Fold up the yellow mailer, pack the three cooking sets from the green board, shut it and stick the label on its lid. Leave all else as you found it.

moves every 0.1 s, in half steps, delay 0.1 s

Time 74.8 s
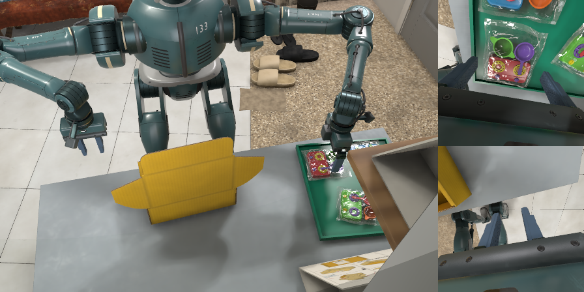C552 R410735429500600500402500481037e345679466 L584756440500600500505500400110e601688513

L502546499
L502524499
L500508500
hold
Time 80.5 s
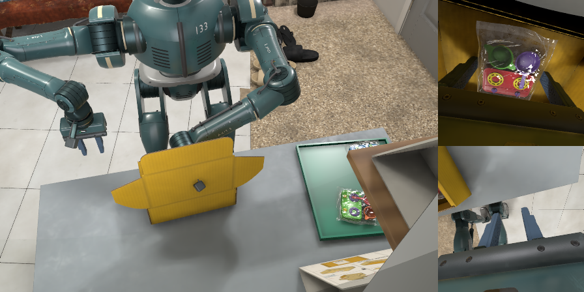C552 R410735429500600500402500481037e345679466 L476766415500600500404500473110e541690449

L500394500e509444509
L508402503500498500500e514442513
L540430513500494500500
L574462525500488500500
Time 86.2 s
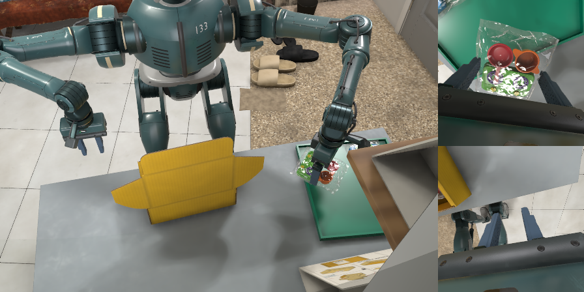C552 R410735429500600500402500482037e345678466 L570744422500600499445500417101e594682493

L416480547501530502500
L413482544503530501500
L410484539502530499500e489482483
L408486527500528500500e483482471
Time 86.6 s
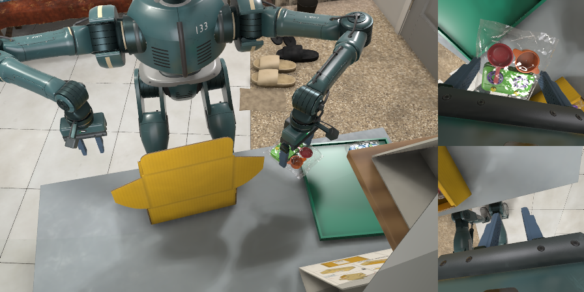C552 R410735429500600500402500482037e345678466 L552740432500600500428500431101e595681494

L404488515501526502500e472482454
L403492504501524502500e465482444
L404494493501520502500e454482436
L405498481500518500500e447486431
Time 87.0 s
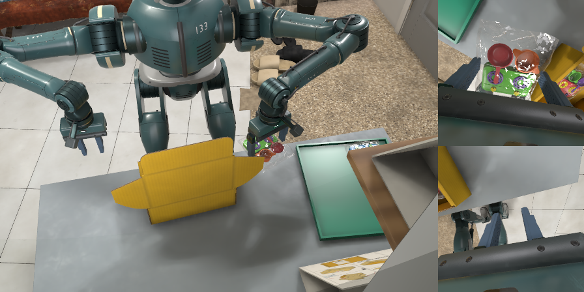C552 R410735429500600500402500481037e345678466 L531738434500600500416500446101e589676485

L407500471500516500500e440488430
L409500466500514500500e434492432
L410500465498514501500e430494437
L410500465498514501500e425498441
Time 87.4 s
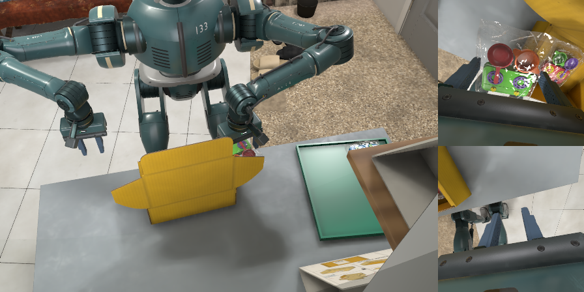C552 R410735429500600500402500481037e346679466 L510738428501600500410501456101e576674470

L409500466499514503500e424500447
L409500466501514502500
L409500463500514500500
L409502463498514501500
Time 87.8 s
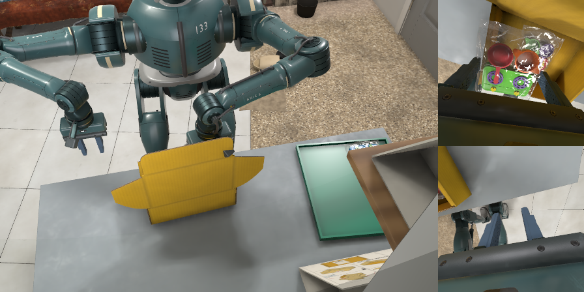C552 R410735429500600500402500481037e345678466 L490738421500600501406500466101e559673458

L416500467498512501500
L449500479498508501500
L483500493
hold
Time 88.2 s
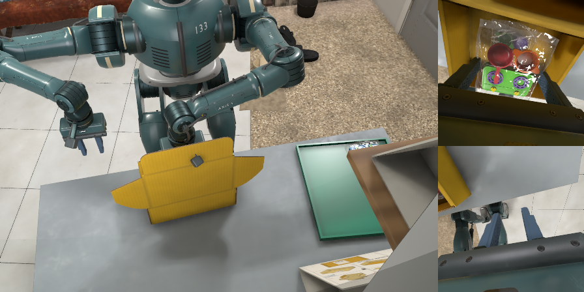C552 R410735429500600500402500481037e345678466 L476738415500600500404500473101e542676451

hold
hold
hold
L502534499e495512496
L500570500e496528493
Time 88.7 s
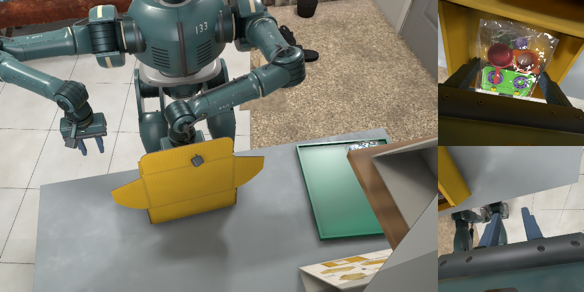C552 R410735429500600500402500481037e345678466 L476738415500600500404500473101e543676451

L498584501e495540491
L500574500e496536493
L500562500
L500548500500500500510
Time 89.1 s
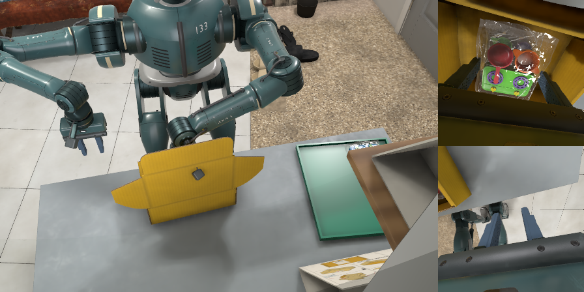C552 R410735429500600500402500482037e345678466 L476754415500600500404500473101e542683450

L500526500
hold
hold
hold
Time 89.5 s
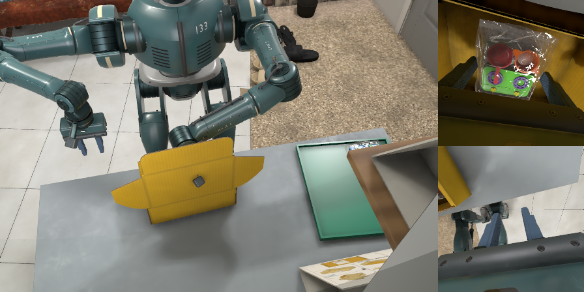C552 R410735429500600500402500482037e345678466 L476760415500600500404500473110e541687449

hold
L500456500
L503412501
L519404506e523446515
L541424515e542452521
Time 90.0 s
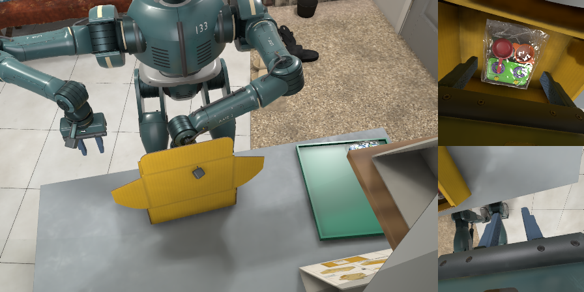C552 R410735429500600500402500482037e345678466 L477748415500600500404500473110e542682450

L568456524500502500500e566470529
L589484529e583488536
L598500533e589498542
L600500534502502499500e588500550
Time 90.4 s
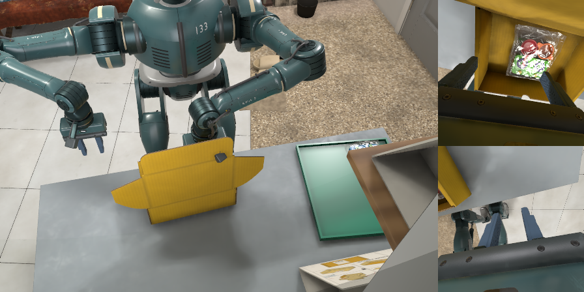C552 R410735429500600500402500481037e345679466 L493740421500600499403500474110e556675456

L599500532e584502556
L599500532500502500500e581504562
L598500533500502500500e576506567
L599500531502502499500e569508570
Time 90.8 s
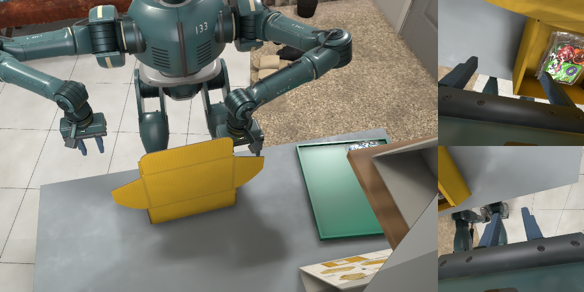C552 R410735429500600500402500481037e345679467 L515740428499600499403499476110e575675468

L599500528502502499500
L600500525
L601500523500502500500
L604502519500504500500
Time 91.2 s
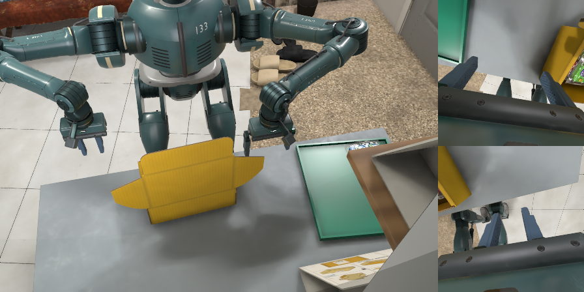C552 R410735429500600500402500481037e345679466 L537740434499600500403499477110e589678485

L602502515e533512569
L603502513501502497500
L604500510501504497500
L603502508500504500500
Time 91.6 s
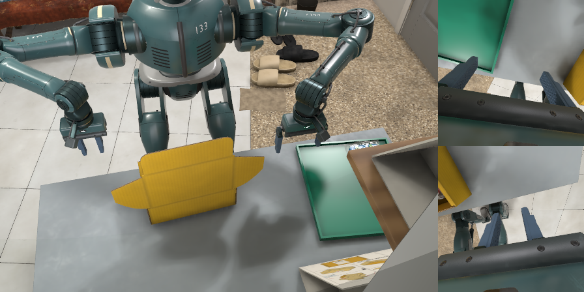C552 R410735429500600500402500482037e345679466 L559740437500600500402500480110e597682501

L603502508500504500500
L603502508
L605500507499502498500
L605502507499504498500
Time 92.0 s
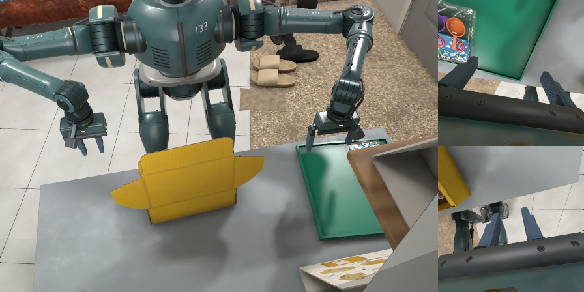C552 R410735429500600500402500482037e345679466 L582741439499600500402499482110e601686511

L605502507e503504519
L603502508499504498500e502500513
L603500508499504498500e501500506
L598502507e500500496
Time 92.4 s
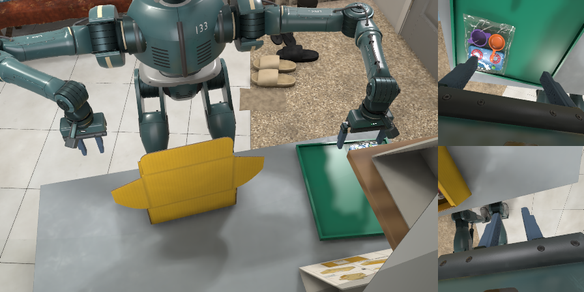C552 R410735429500600500402500482037e345678466 L605741441499600500401499485110e601687516

L561502505
L519500502499502498500
hold
hold
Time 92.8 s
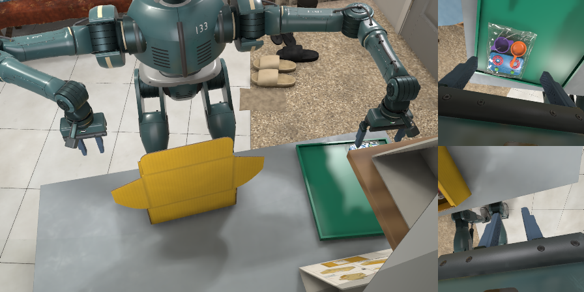C552 R410735429500600500402500481037e345679466 L616741442500600500401500486110e601688516

L503536505
L506572512
L507588514
L503582510
